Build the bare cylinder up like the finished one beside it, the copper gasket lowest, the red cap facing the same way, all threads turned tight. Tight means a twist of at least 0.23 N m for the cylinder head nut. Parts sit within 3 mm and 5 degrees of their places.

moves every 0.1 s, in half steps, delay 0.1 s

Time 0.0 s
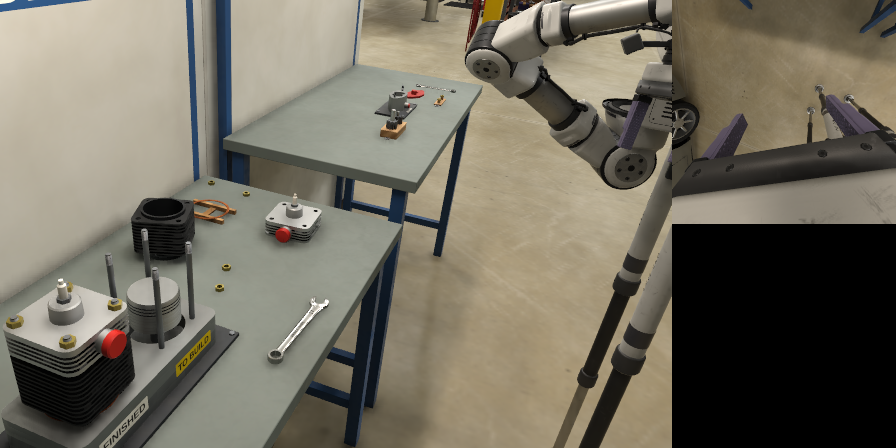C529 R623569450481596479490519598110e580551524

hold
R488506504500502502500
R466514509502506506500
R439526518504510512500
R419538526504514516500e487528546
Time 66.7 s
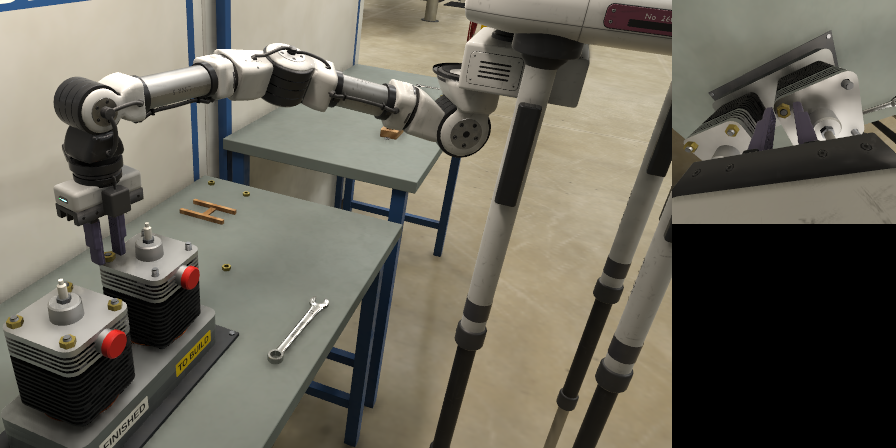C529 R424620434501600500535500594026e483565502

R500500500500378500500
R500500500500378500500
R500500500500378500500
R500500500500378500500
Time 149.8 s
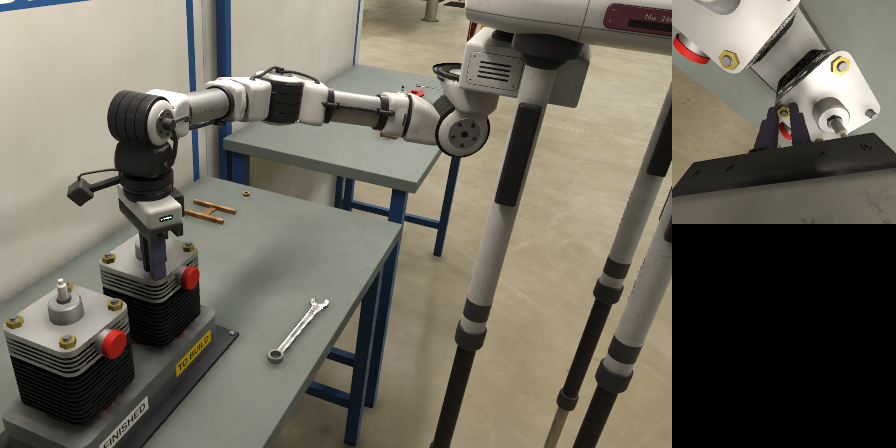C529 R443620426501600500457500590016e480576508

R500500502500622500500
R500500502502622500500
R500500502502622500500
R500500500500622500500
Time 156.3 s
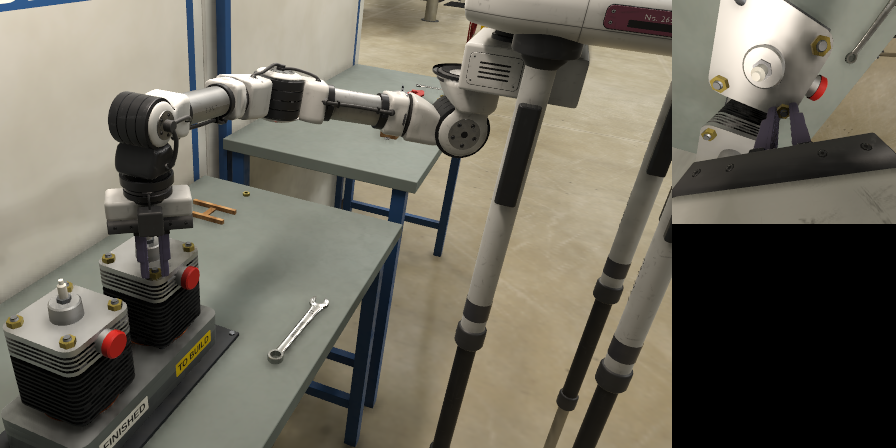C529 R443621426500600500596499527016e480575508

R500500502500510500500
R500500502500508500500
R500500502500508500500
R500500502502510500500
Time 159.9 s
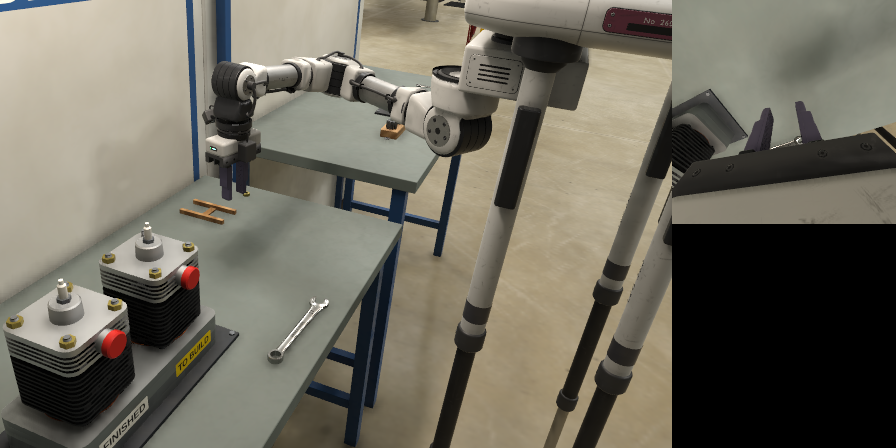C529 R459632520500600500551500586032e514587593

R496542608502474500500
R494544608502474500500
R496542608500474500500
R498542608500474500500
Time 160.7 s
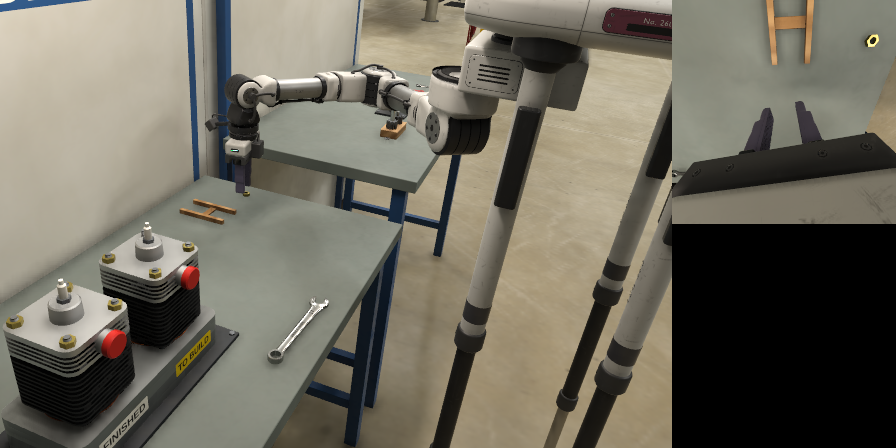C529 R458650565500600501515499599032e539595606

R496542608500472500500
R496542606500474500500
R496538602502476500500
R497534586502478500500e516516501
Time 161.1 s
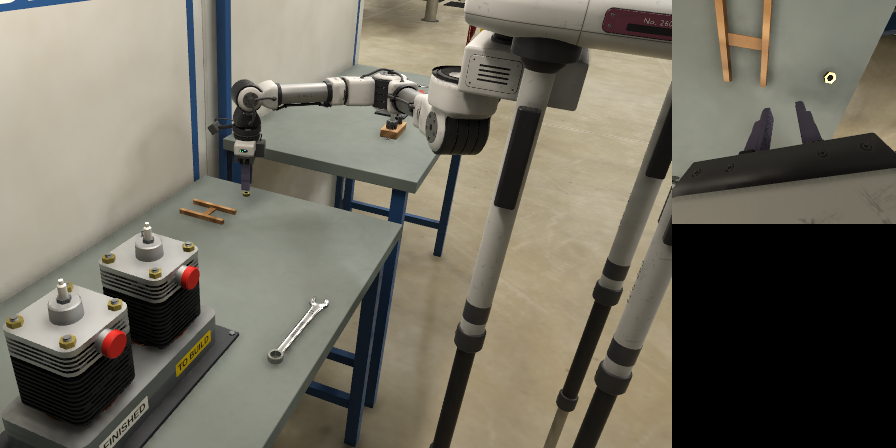C529 R457657585501600500498500600032e544597607

R499528570500482500500
R498518550500488500500
R500512532502492502500
R499504514502496502500
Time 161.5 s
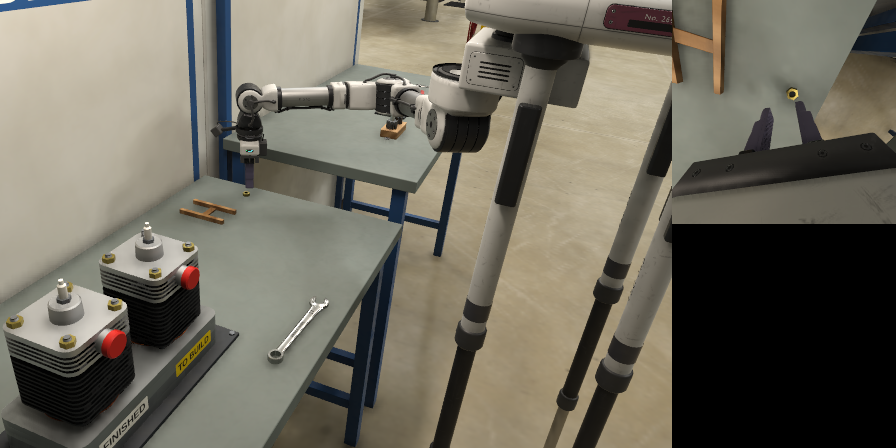C529 R457663600501600500486501599032e546599608

hold
hold
hold
hold
R492516501
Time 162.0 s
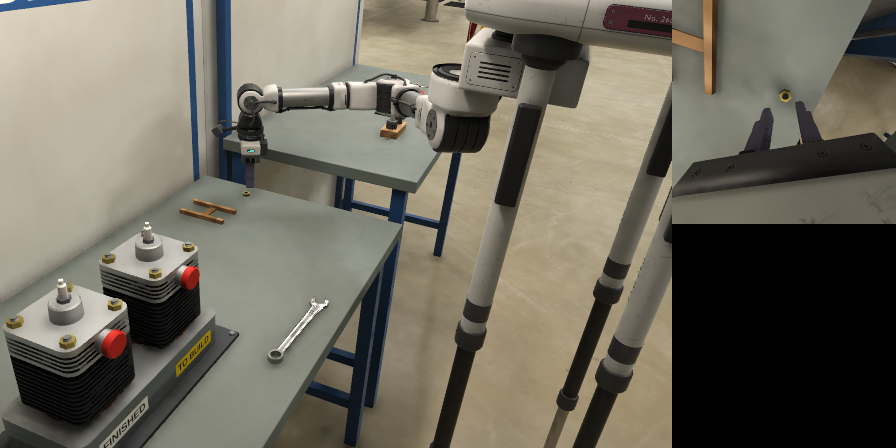C529 R457664602500600500484500599032e546599608

R486532505498502500500
R486536503
R492530503500502500500
R498522500
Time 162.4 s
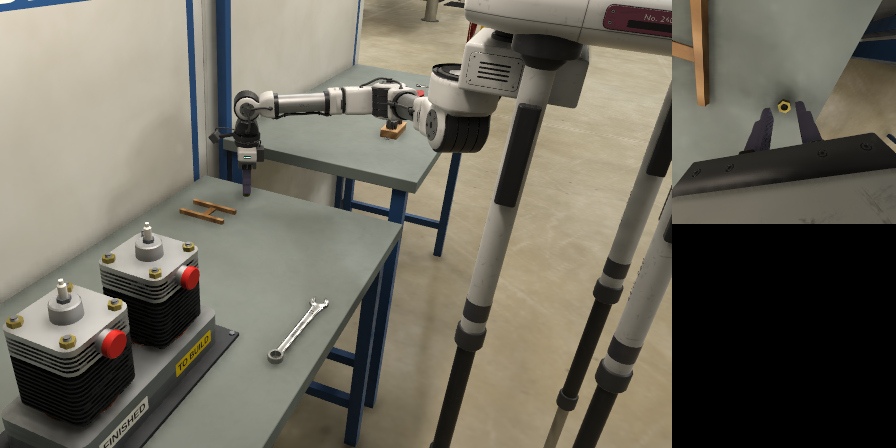C529 R454670603501600500485500599032e544602606

R500518500
hold
hold
hold
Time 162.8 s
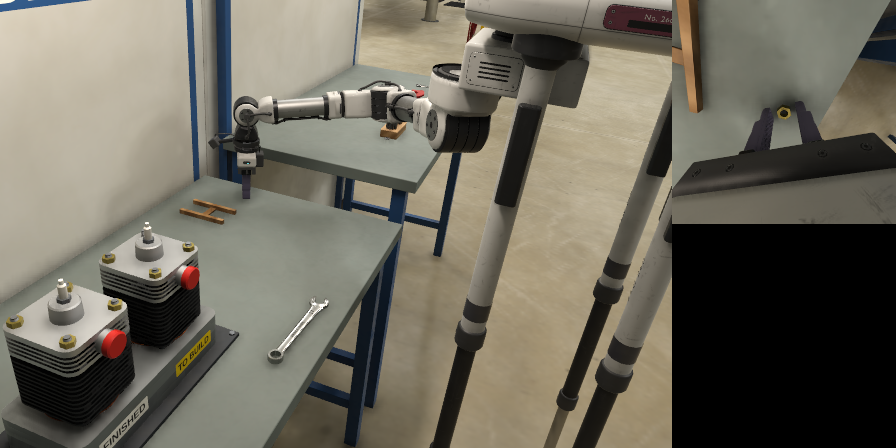C529 R454673603500600500485500599032e543604606

hold
R500500500
R500500500500500500468
hold
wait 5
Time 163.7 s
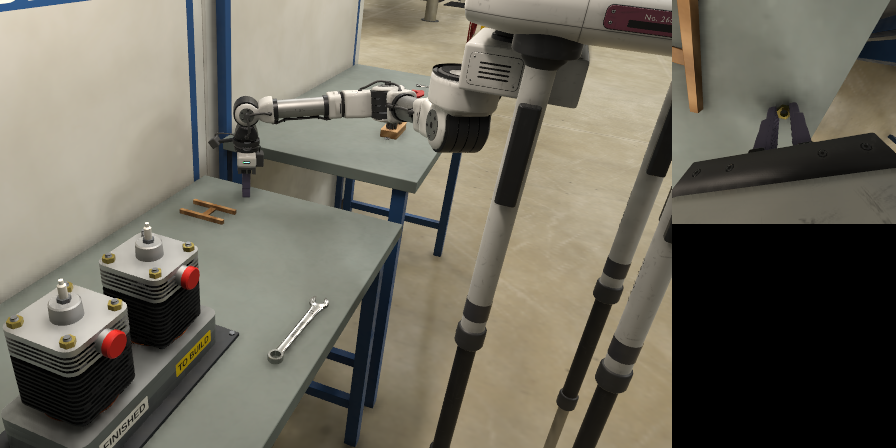C529 R454673603500600500485500599016e543604606

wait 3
R499480492500494500500
R498460478500486500500
R492450447500464500500
R488454419500444500500
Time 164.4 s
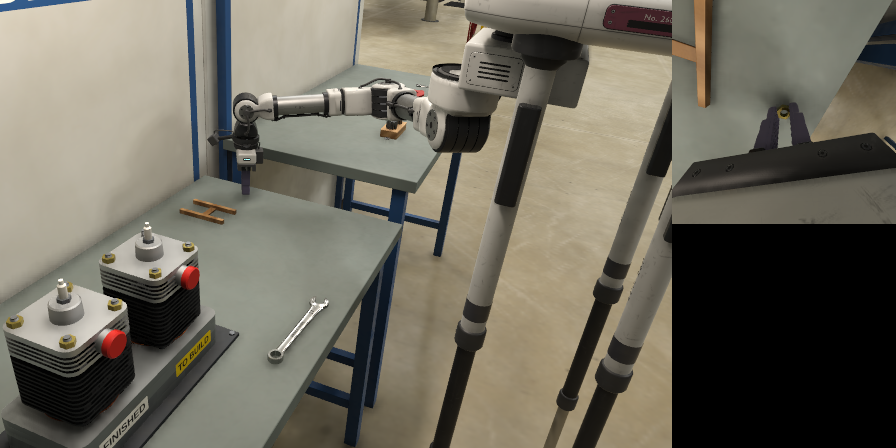C529 R454667600500600500478500598016e543600607

R483458400500432500500
R486460397500430498500
R486460397500428498500e461486487
R486462397498428500500e453488482
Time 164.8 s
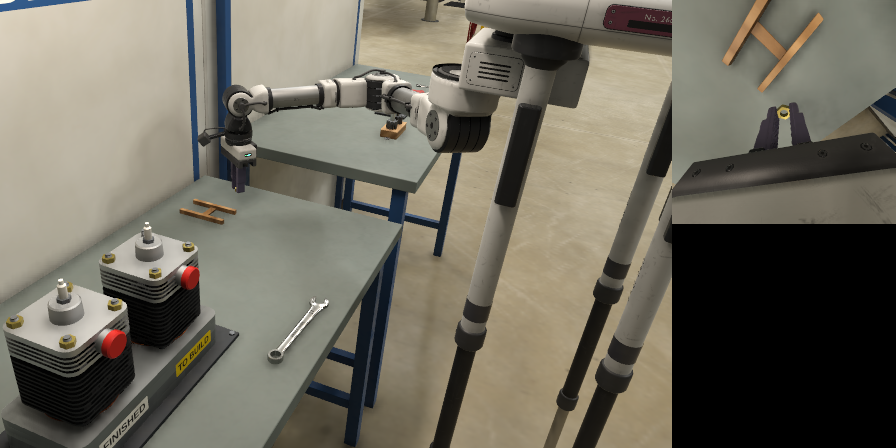C529 R451658579501600501435500576016e535595605

R484462396498428500500
R484460396498430500500
R484460396500430500500
R486462397500430500500
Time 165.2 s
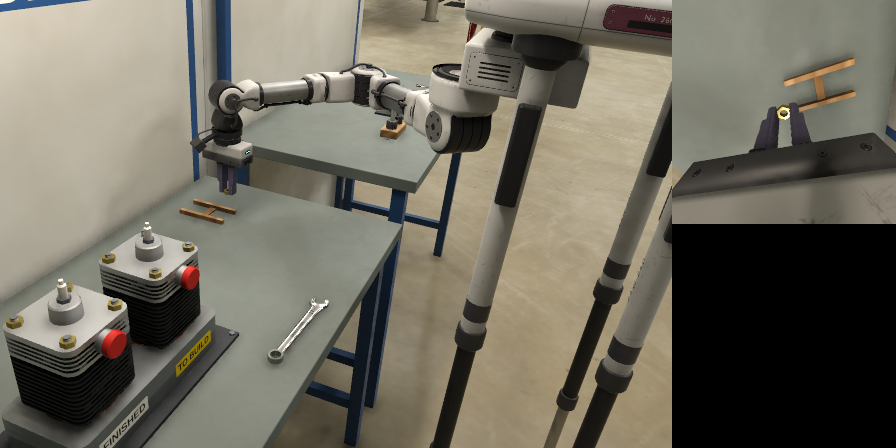C529 R447650558501600500406501534016e525591600

R486462397500428500500
R486460397498428500500
R484460398498430500500
R484460398500430500500
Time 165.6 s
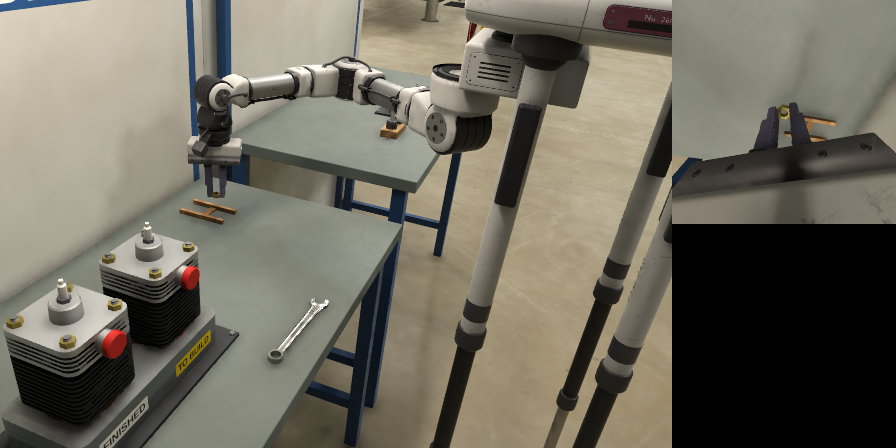C529 R444642536500600500402500482016e512586592

R484462396500428500500
R486460397500428500500e438488439
R486462397500430500500
R484462396498430500500
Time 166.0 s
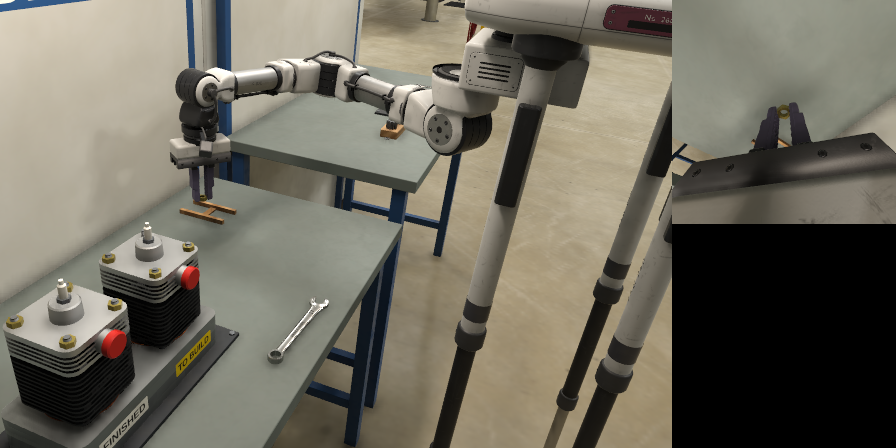C529 R441634515501600501423501436016e500583579

R484462396500428500500
R486460397500428500500
R486460397500428500500
R486460399498430500500
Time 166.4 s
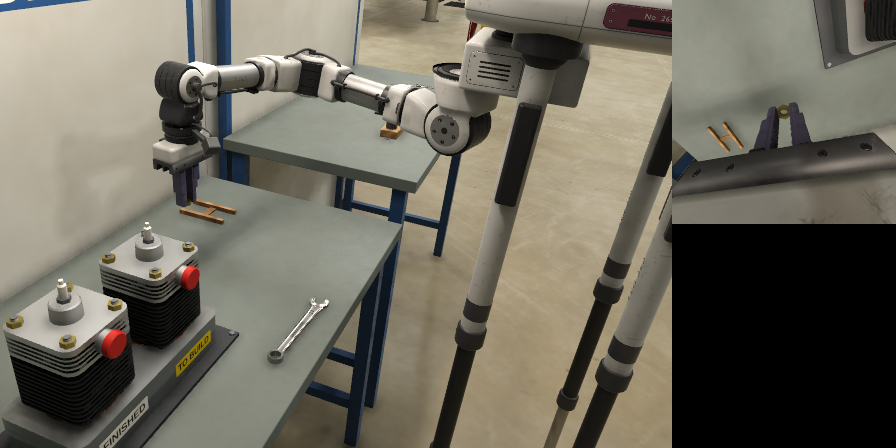C529 R438626493501600501465501406016e489578563

R484460398498430502500
R484460396500430502500
R486462399500430502500
R487464405500434500500
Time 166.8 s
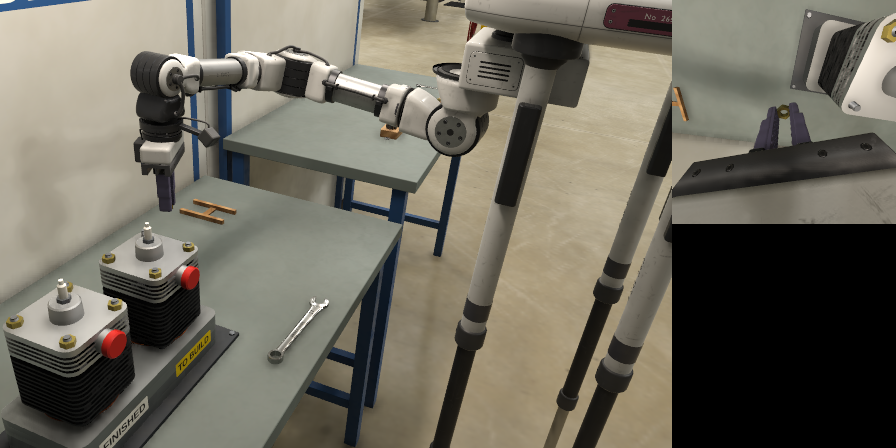C529 R435618475501600500508500400016e483575549

R488470421500444500500
R489478435500454500500
R493492457500468502500
R496502476500482502500
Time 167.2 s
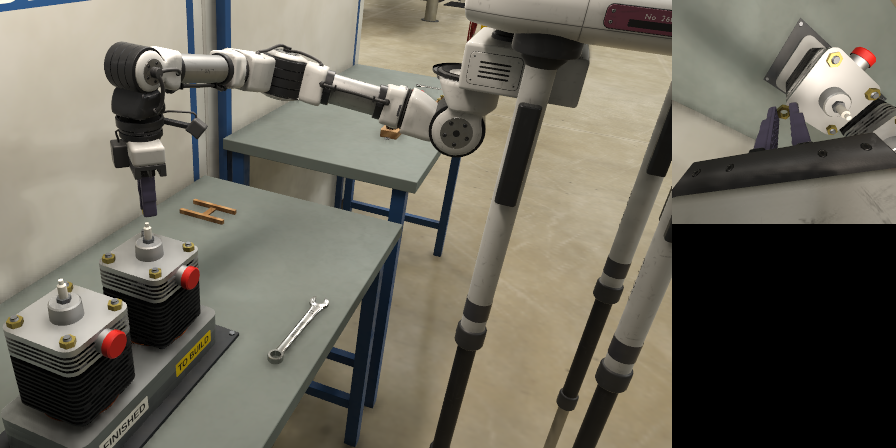C529 R432612456501600500551500414016e480572529

R499504490
R500502496498498500500
hold
hold
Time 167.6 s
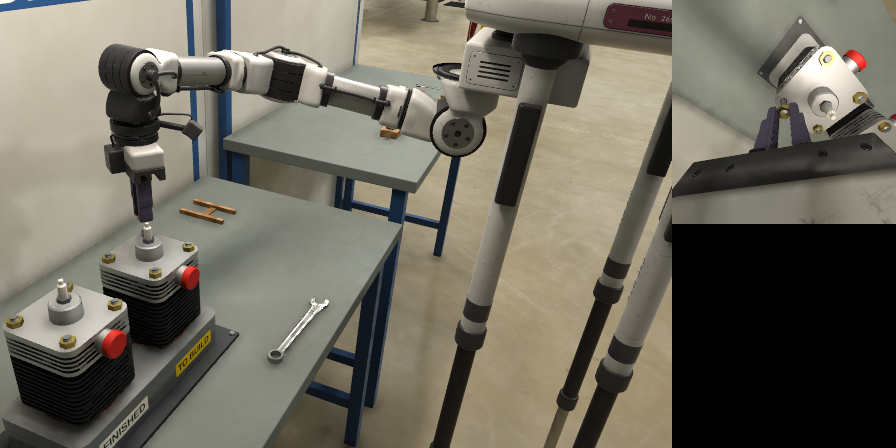C529 R432612454500600500555500417016e480572529

hold
R500506500
R498510502
R498512502
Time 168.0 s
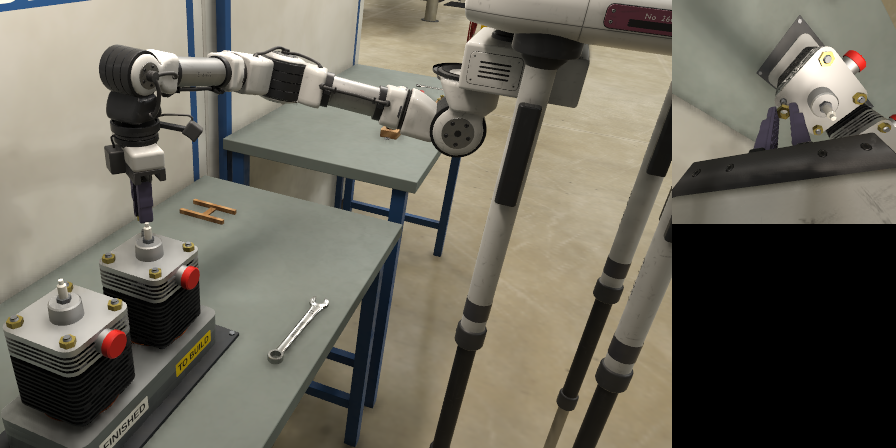C529 R432613454500600500555499417016e479573529

R498512500
R500512500
R500512500502500500500
R500510500
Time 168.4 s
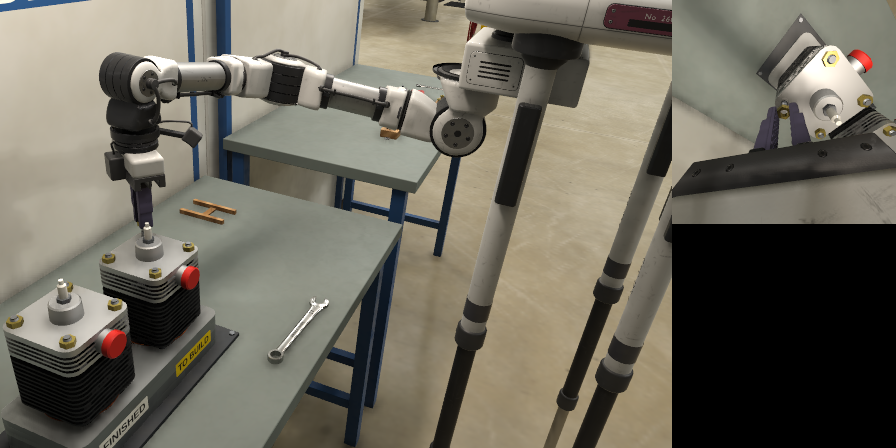C529 R432616454500600500555500416016e479574529

R500510500
R500512500
R500514500
R500512500
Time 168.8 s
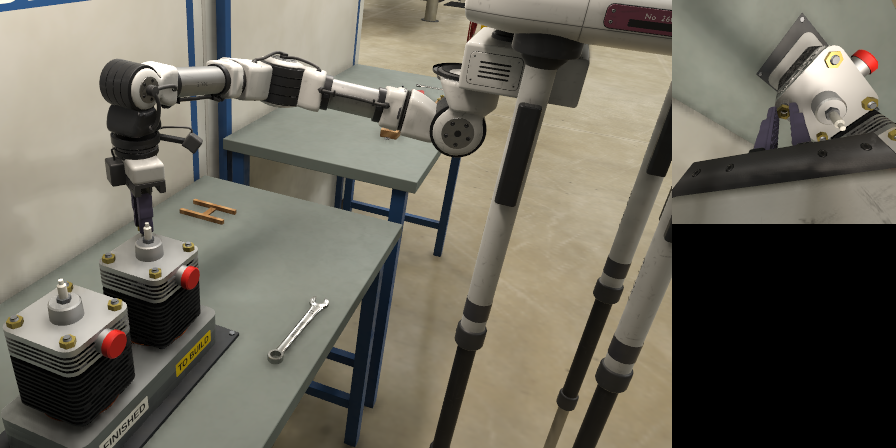C529 R432618454500600500555500416016e479575529

R500512500
R500510500
hold
hold
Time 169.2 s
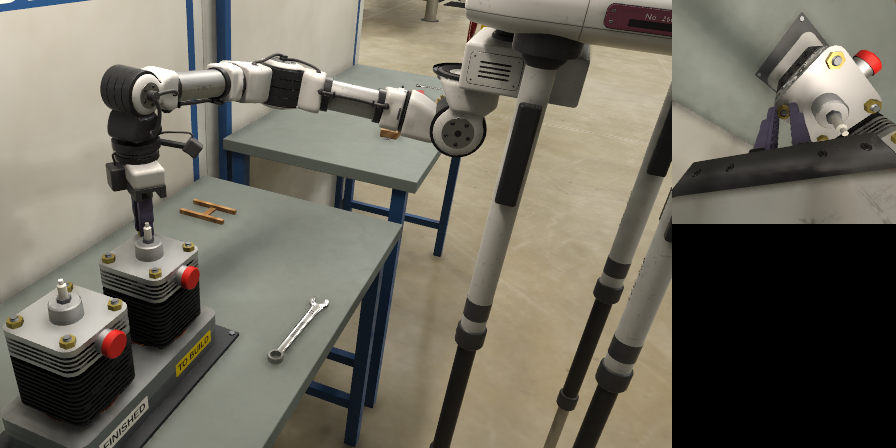C529 R432620454500600500555500416016e479576529

R500502502500548500500
R500500502500596498500
R500500502500620498500
R500500502500622500500e498502498
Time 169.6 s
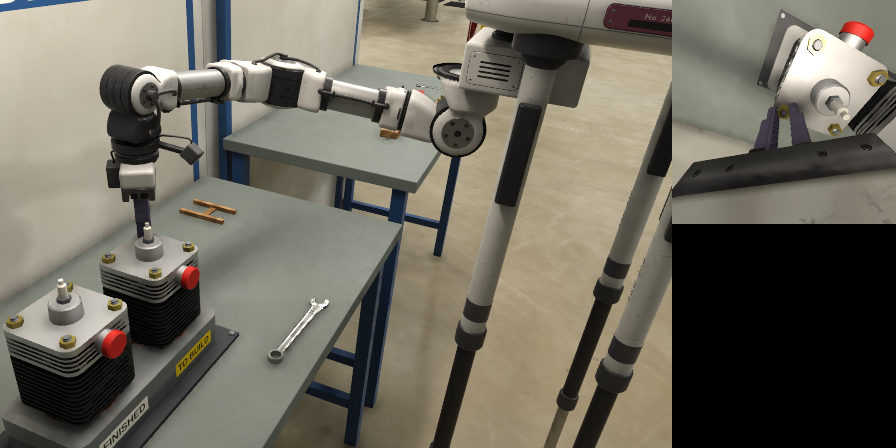C529 R432620454501600500505500400016e479575529

R500500502500624500500
R500500502500624500500
R500500502502624500500
R500500502502624500500
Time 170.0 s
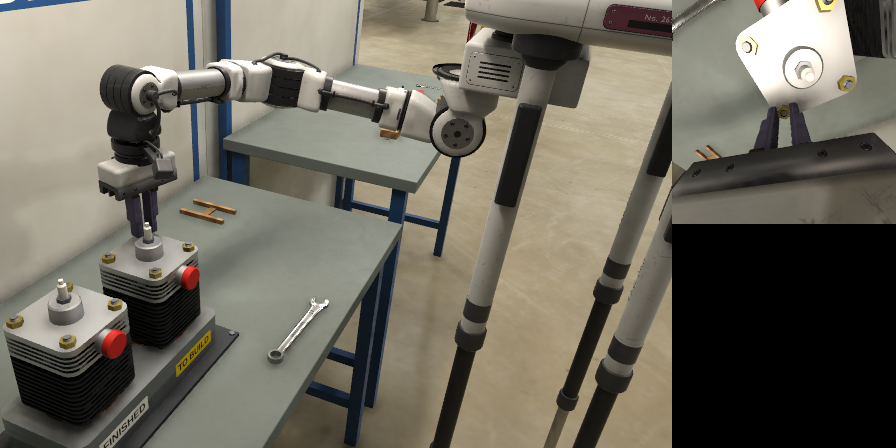C529 R432620454501600500434500425016e479575529

R500500502502624500500
R500500502502622500500
R500500502502622500500
R500500502502622500500
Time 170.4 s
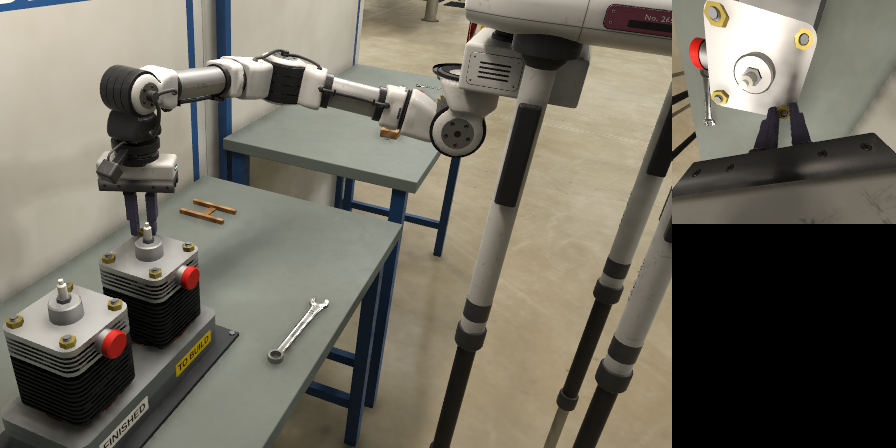C529 R432620454501600500401501513016e480573529

R500500502502622498500
R500500502500622498500
R500500502502622500500
R500500502502624500500
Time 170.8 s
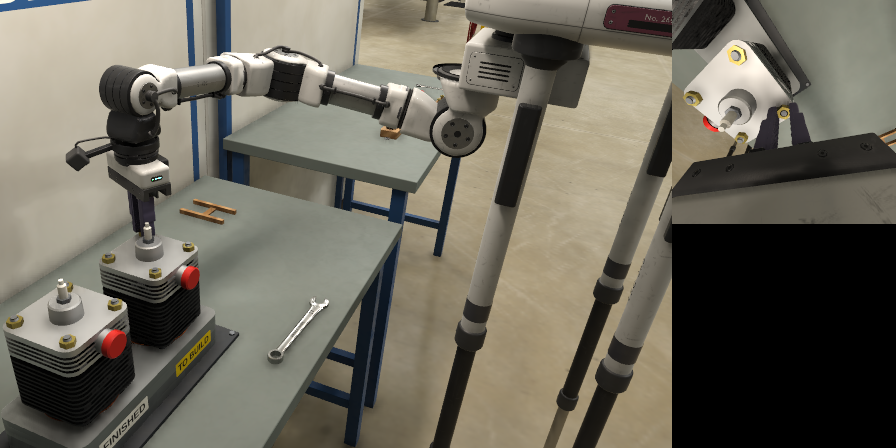C529 R432620454501600500437501578016e480571529

R500500502500624500500
R500500502500622500500e500496500
R500500502502622500500
R500500502502622500500
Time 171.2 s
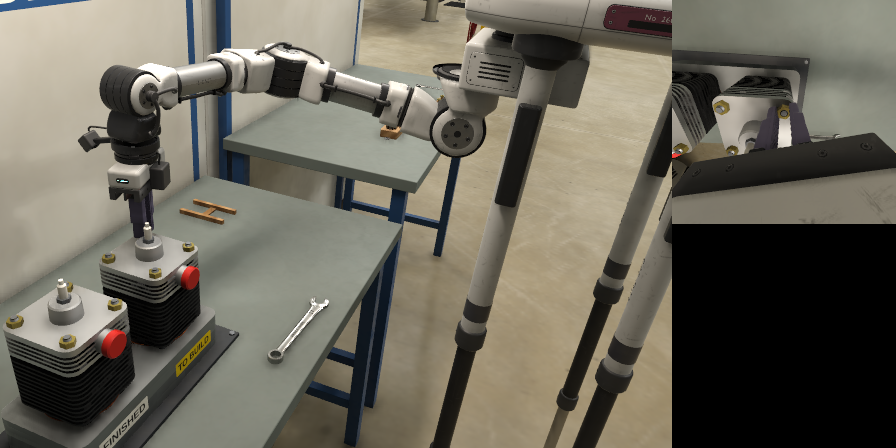C529 R432620454501600500520500598016e480569529

R500500502500622500500
R500500502500622500500
R500502502502622498500
R500502502502614498500
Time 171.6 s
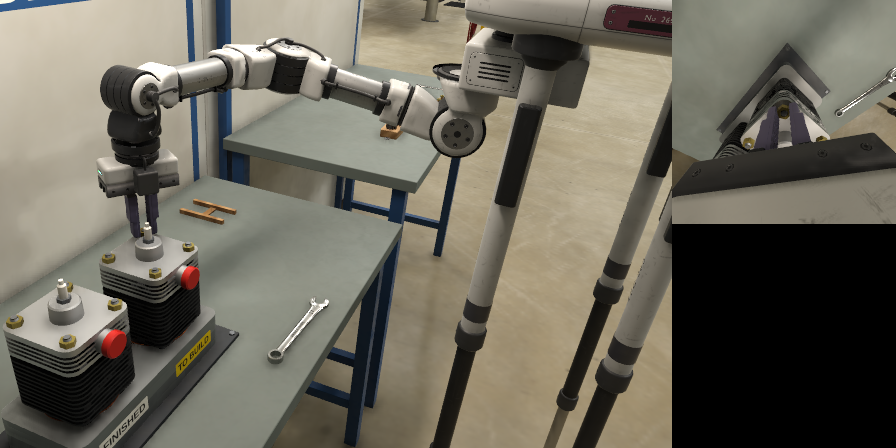C529 R432620454500600500588500548016e481567530

R500500502500574500500
R500500502500530500500
hold
hold
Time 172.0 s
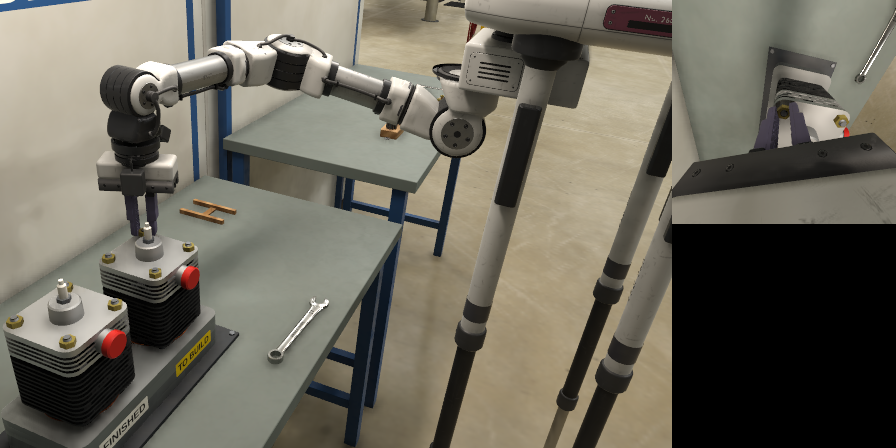C529 R432620454501600500600499506016e481565529

R500500502502498500510
hold
hold
hold
R500500498500492500500
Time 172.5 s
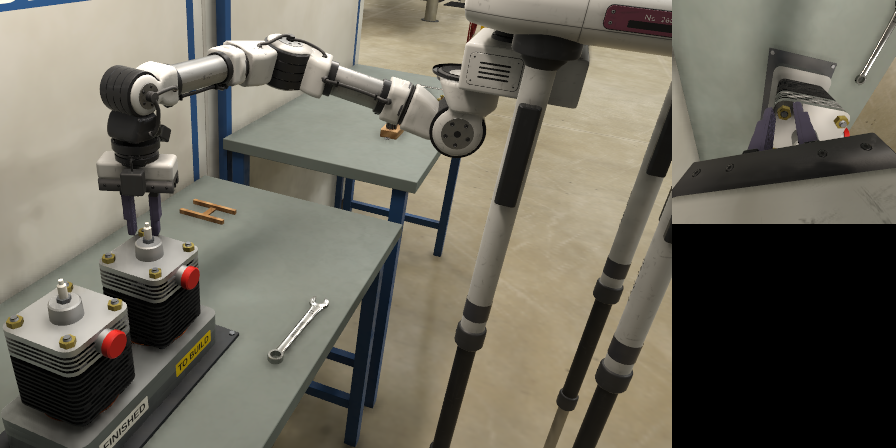C529 R432620454501600500600499506026e481565529

R500500498500452500500
R500502498498406500500
R500502500498382498500
R500500500500378500500
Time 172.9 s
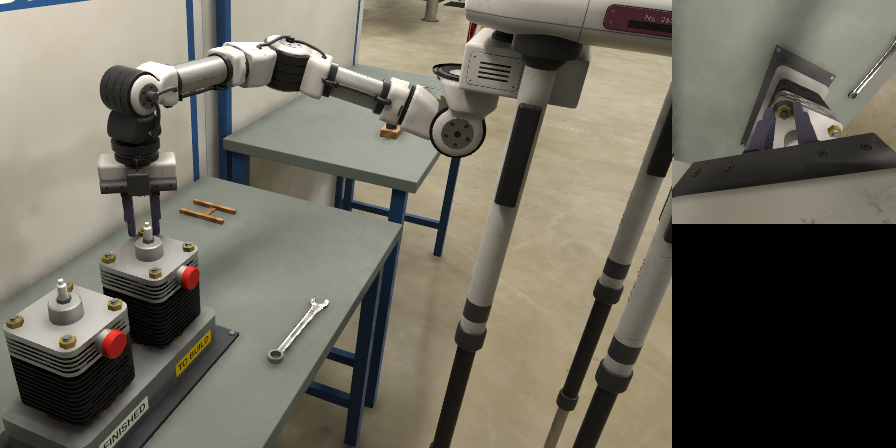C529 R432620454501600500588499548026e481567529

R500498500500378500500
R500500500500378500500
R500500500500378500500
R500500500500378500500
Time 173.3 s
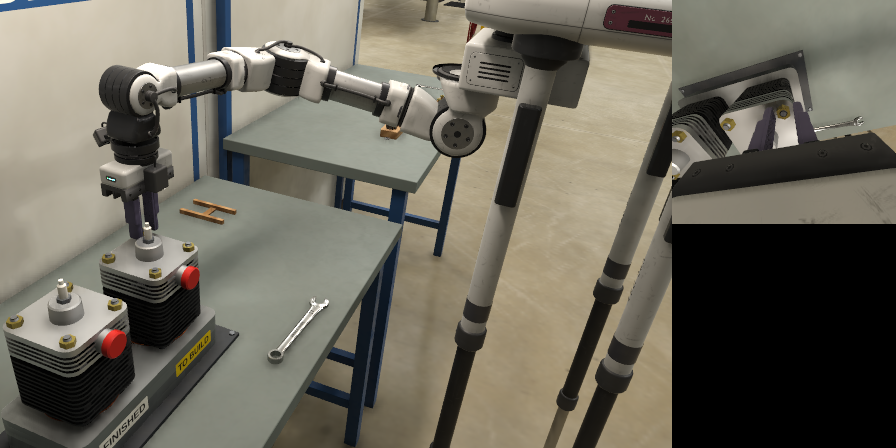C529 R432620454501600500520500598026e480569529

R500500500498378500500
R500500500498378500500
R500500500500378500500
R500500500500378500500
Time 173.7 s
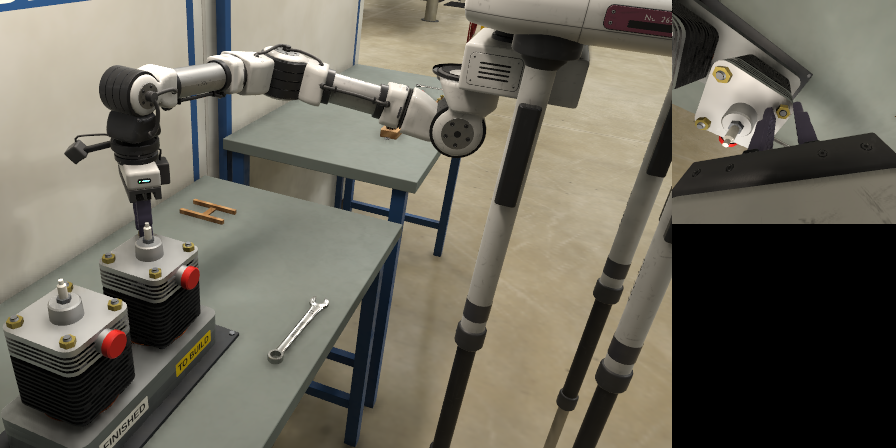C529 R432620454501600500447501585026e480571529

R500500500500378500500
R500500500498378500500
R500500500498378500500
R500500500500378500500
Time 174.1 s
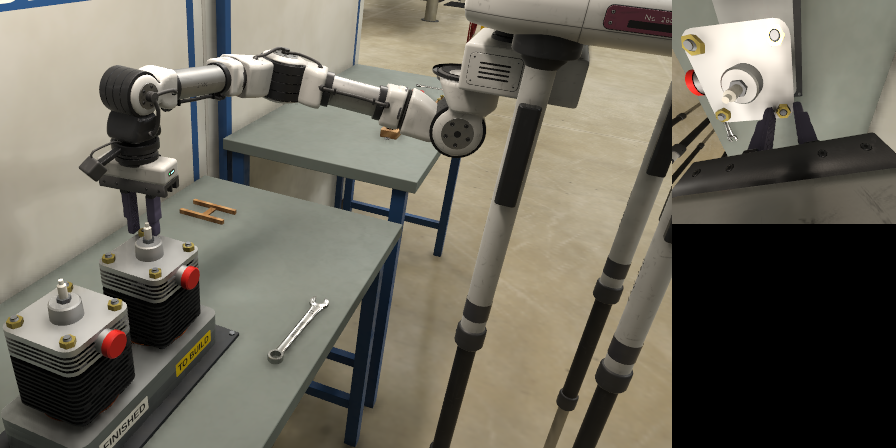C529 R432620454501600500400501503026e480573529

R500500500500378500500e496514496
R502500500500378500500
R500500500500378500500
R500500500500378500500
